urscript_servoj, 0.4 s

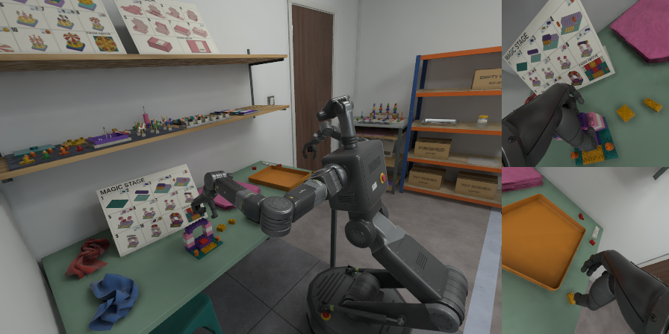R joints 65 69 -28 130 68 -96 47, 449 -301 133, 0 0 -100, 100 0 0, 44, tips 15 17 125, 24 76 125, 6 76 125, -10 40 66, -21 39 60. L joints 76 96 -55 101 83 -63 18, 464 538 106, -1 0 -100, -99 -16 1, 35, tips 16 -13 113, 15 -82 116, 6 -44 74, -10 -41 66, -22 -39 59. Torso joints 154. Base. Camera -341 1035 648, 67 -66 -34, -72 -68 -9
servoj([1.1412, 1.1973, -0.4871, 2.2723, 1.1797, -1.6688, 0.8261]) # right
rq_move(138) # right
set_thumb([0.015, 0.017, 0.125]) # right
set_index([0.024, 0.076, 0.125]) # right
set_middle([0.006, 0.076, 0.125]) # right
set_ring([-0.010, 0.040, 0.066]) # right
set_little([-0.021, 0.039, 0.060]) # right
servoj([1.3246, 1.6680, -0.9637, 1.7679, 1.4564, -1.1003, 0.3096]) # left
rq_move(161) # left
set_thumb([0.016, -0.013, 0.113]) # left
set_index([0.015, -0.082, 0.116]) # left
set_middle([0.006, -0.044, 0.074]) # left
set_ring([-0.010, -0.041, 0.066]) # left
set_little([-0.022, -0.039, 0.059]) # left
set_torso([0.154])
set_base([0.000, 0.000, 0.0000])

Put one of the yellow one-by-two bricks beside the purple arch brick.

set_index([0.023, 0.076, 0.125]) # right
set_little([-0.021, 0.039, 0.059]) # right
servoj([1.2674, 1.6192, -0.9802, 2.0099, 1.1910, -1.1475, 0.7840]) # left
rq_move(190) # left
set_thumb([0.016, -0.022, 0.107]) # left
set_index([0.016, -0.073, 0.109]) # left
set_middle([0.006, -0.044, 0.072]) # left
set_ring([-0.010, -0.041, 0.064]) # left
set_little([-0.021, -0.040, 0.058]) # left
set_base([0.000, 0.000, 0.0002])
